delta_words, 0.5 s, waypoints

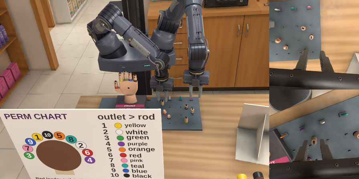R 63 884 1141, 0 100 0, 94 0 -35, 28. L 212 795 1041, 0 100 1, 97 0 -26, 28. Camera 1737, -5 58 81, 100 9 0

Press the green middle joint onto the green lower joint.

R down 24 tipaway 0
